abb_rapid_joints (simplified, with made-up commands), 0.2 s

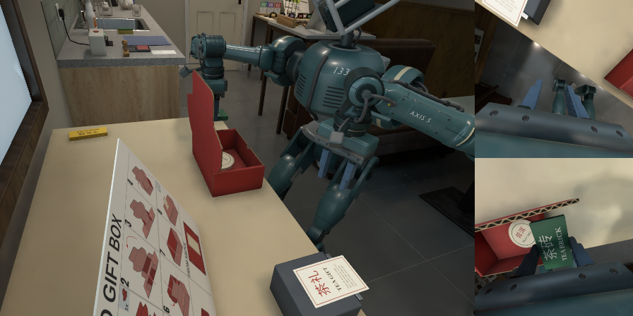R joints 93 49 -78 113 98 -103 86, 408 -195 935, -1 0 -100, -36 -93 0, 57. L joints 98 59 -78 108 100 -106 52, 419 270 964, 0 0 -100, 0 -100 0, 45. Torso joints 281. Base. Camera 939 499 1334, -58 -60 -54, -75 65 8
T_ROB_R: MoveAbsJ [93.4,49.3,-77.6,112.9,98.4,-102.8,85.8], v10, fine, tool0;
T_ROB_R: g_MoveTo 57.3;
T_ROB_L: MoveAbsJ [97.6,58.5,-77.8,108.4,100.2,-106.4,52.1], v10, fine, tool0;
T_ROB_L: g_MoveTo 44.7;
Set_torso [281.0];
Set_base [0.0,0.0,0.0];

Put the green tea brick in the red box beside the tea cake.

T_ROB_R: MoveAbsJ [93.5,37.8,-78.3,105.6,96.7,-102.1,89.7], v400, fine, tool0;
T_ROB_R: g_MoveTo 47.4;
T_ROB_L: MoveAbsJ [97.6,58.6,-77.8,108.4,100.2,-106.4,52.0], v10, fine, tool0;
Set_base [-0.1,0.3,0.0];
